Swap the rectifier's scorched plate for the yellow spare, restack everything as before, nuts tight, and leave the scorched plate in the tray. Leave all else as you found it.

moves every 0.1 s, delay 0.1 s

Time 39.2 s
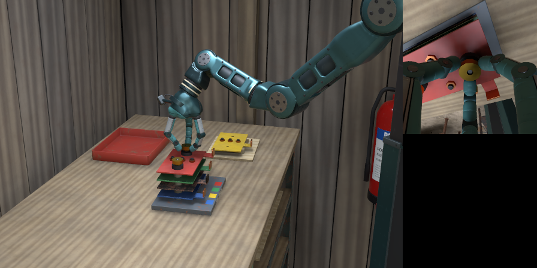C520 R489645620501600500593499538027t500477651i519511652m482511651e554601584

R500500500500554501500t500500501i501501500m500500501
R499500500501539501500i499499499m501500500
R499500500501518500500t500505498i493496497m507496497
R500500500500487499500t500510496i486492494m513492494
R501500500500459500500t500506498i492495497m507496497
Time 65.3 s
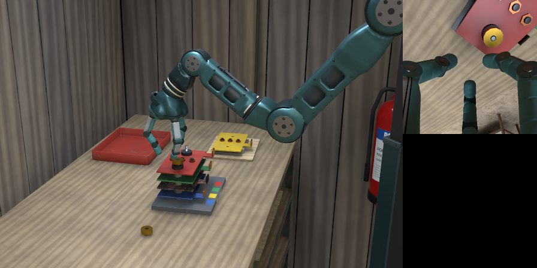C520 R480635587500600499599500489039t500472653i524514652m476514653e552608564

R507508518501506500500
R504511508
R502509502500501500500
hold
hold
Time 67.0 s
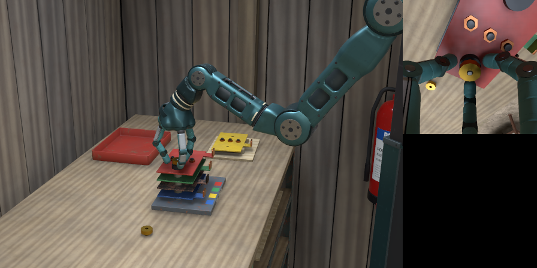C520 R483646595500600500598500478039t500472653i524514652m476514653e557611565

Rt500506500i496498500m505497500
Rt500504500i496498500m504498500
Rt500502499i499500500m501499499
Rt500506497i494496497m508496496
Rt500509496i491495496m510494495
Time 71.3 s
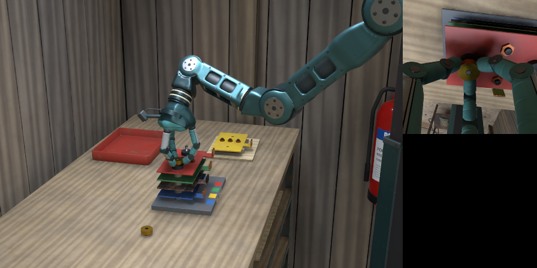C520 R484646596500600500556500583023t500479651i516509651m483510651e549601576

R500499499500496499500t500499500i501500500m499500500
R500499499500519499500t500499500i501501500m499501500
R500500499500542500500t500498500i501501500m499501500
R501500499500553500500t500499500
R501500500500555500500
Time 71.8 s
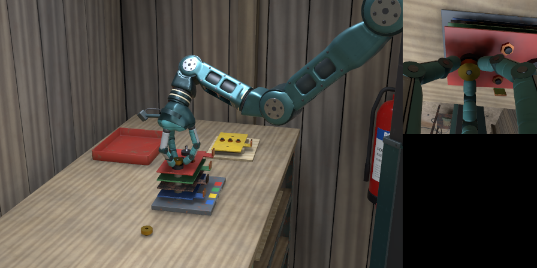C520 R483646596501600500562500579027t500477652i518510651m481511652e550603575

R500500500501554500500
R500500499501550501500t500501501i500500501m501500501
R499500499500537501500t500503501i498499501m499501501
R499500500500523500500t500504501
R500500500500513500500t500504498i495497498m506497497
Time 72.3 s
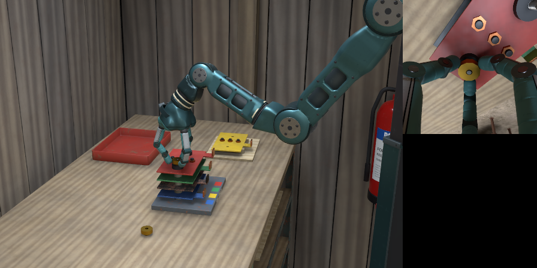C520 R483646595500600500600500492028t500477653i519511652m481511652e557611566

R501500500500504500500t500507496i490494494m512493494
R501500499500481499500t500505496i491495495m510494495
R501500499500457499500t500507497i490494495m511494495
R501500500500445500500t500508496i489494494m511493494
R501499500500443501500
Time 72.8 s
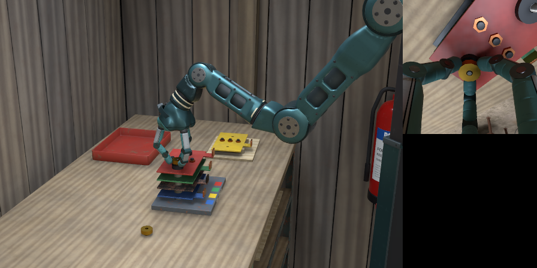C520 R483646596501600500600499509024t500479651i517510651m482510651e556610568

R501499500499442500500t500510496i487492493m513492493
R501499500499445500500t500508497i490494495m511494495
R501499500499460500500t500503499i496498498m504498498
R501499500499481500500t500499500i501500500m499500500
R501499500500514500500t500498500i501501500m499501500
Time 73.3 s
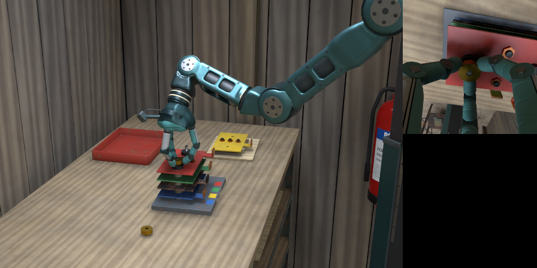C520 R483646596500600500551500586024t500479651i517510651m482510651e548600576

R501499500500541500500
R501500499500554500500
R501500499500557500500
R500500499500557500500
R500500500500554500500t500498501i500500501m500500501
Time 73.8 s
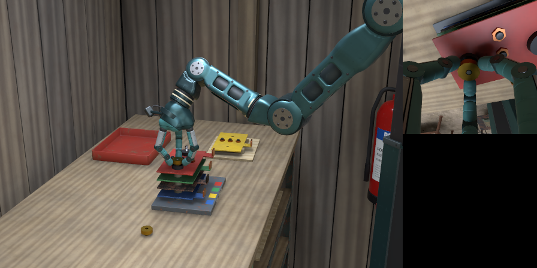C520 R484646596501600500593499537028t500476652i518511651m481511651e554608571

R499500499500539501500t500501500i498499500m502499500
R499499499501518501500t500507497i491495496m509495496
R500500499501486500500t500513494i484491491m517490491
R500500500500459499500t500513495i484490491m517490491
R500500501500445500500t500507498i490494495m510494495
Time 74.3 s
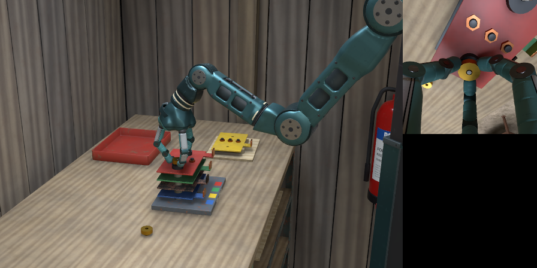C520 R484646595500600500600500491024t500479651i517510651m483510651e557611566

R500499500499443500500i489494495m511494495
R500499500499443500500t500509496i488493493m513493493
R500500500499446500500t500508497i490494495m510494495
R500499500500461501500t500503499i496498498m504498498
R500499499500482500500t500499500i501500500m499500500
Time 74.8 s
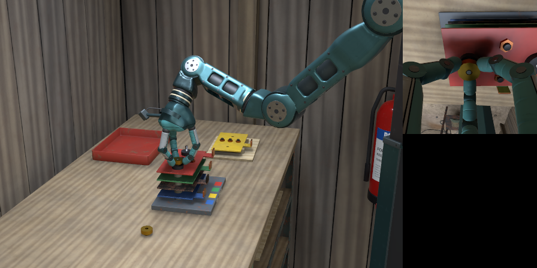C520 R484646596500600500561500579024t500479651i517510651m483510651e549602576

R500500499500514500500t500499500
R500500500500541500500t500499500
R501500500500554500500
R501499500500557500500
R500500499500557500500
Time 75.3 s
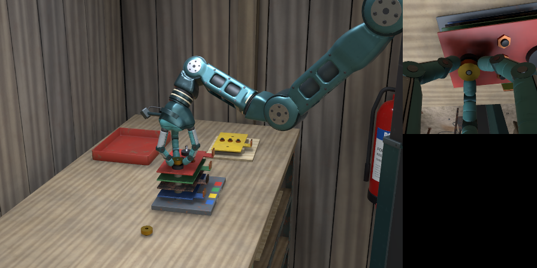C520 R484646596501600500583500556027t500477652i518511651m481511651e553606573

R499500499501554500500t500498501i500500501m500500501
R499500499501539500500t500502500i498499500m503499500
R500500500500522501500t500508497i491495496m510494496
R500500500500509500500t500514494i483490491m517490491
Rt500510495i486492492m514492492
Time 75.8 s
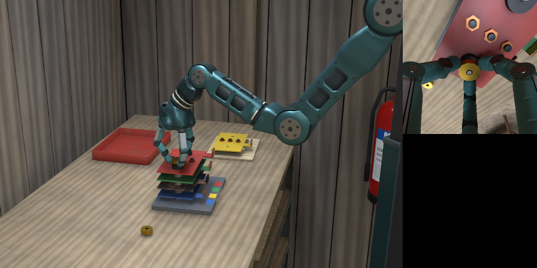C520 R484646596500600500598500481025t500478651i518510652m482510652e557611565

Rt500506497i490494495m511494494
Rt500506498
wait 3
R499500499
hold
Rt500507497i489494494m512493494
Rt500508496i487493493m514492493
Rt500510496i485492492m516491492
R500500499500488500500m516491491
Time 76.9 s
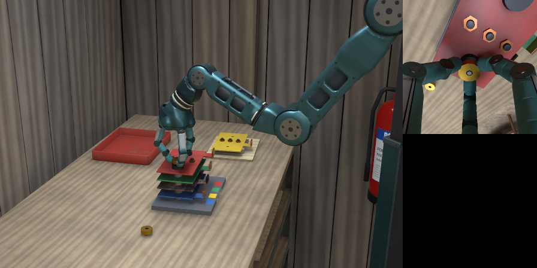C520 R483646596500600500598500479024t500480651i517510651m482510651e556611565

R500500499500466500500t500509496i485492492
R500500499500450500500t500507497i488494494m512493494
R500500499499444500500t500508496i486493493m514493493
R500500499499443500500i486493493
R500500499499443500500i486493493
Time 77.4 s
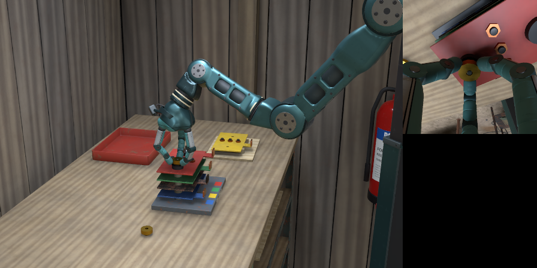C520 R483646596501600500592499540023t500480651i517510651m483510651e554607571

R500500499499453500500t500504499i493496497m507496497
R500499499499470500500t500500501i500500501m501500500
R500499499500497500500t500499500i501500500m499500500
R501500499501529500500t500499500i501501500
R501501500501550500500m500500499
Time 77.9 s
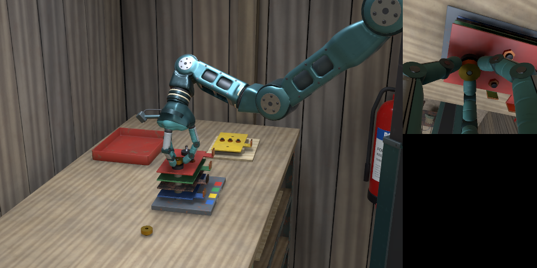C520 R483646595501600500550500587026t500479652i518511652m481511652e547600577

R501500499500557500500
R500499500500557501500
R499500500500557501500t500500499
R499500500500547500500t500498500i501500500m499501501
R499499499501530500500t500503499i495497498m504498499
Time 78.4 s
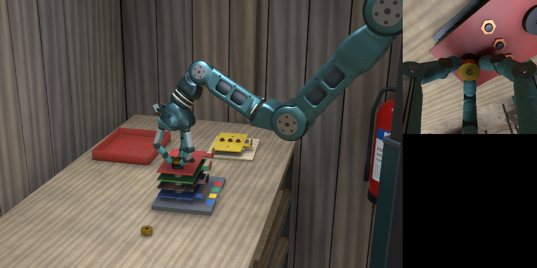C520 R483646595500600499600500507028t500478651i519511652m481511651e556610568

R500500499501503500500t500508498i488493495m511494496
R501501500500471500500t500512495i484491492m515491492
R500500500500450500500t500508497i488493494m511494494
R500500501500443500500t500506498i490494495m509495496
R500500501499443500500t500507497i488493494m510494495
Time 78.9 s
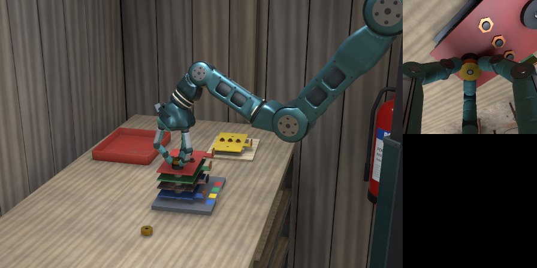C520 R483646595501600500598499520023t500480650i518510651m483510651e555609569

R500500501499443500500t500508497i487492493m512493494
R500500500499452500500t500504498i493496497m506496497
R499500500499469500500t500499500i500500501m501500500
R499500500500497500500i501500500m499500500
R500500500500529500500t500499500
